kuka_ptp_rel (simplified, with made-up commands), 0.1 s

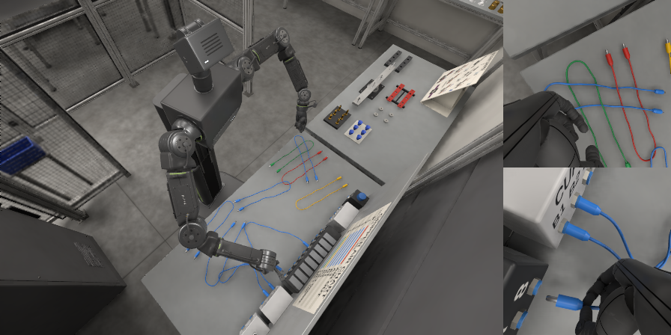R joints 40 44 -55 67 61 -66 139, 558 -327 53, 43 55 -72, -36 -63 -69, 0, tips 13 33 90, 16 44 92, 5 38 53, -9 36 47, -19 35 43. L joints 41 87 -85 102 127 -31 64, 369 343 136, 10 -93 -36, -29 -37 88, 10, tips 15 -23 90, 14 -56 92, 5 -37 62, -8 -34 55, -18 -33 50. Torso joints 934. Base. Camera 483 -466 1160, -21 42 -89, 88 48 2

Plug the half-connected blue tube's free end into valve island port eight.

R: PTP_REL {A1 -0.15, A2 -0.01, A3 -0.08, A4 0.57, A5 -1.24, A6 0.16, A7 2.39}
R: GRIP(0.6)
L: GRIP(10.6)
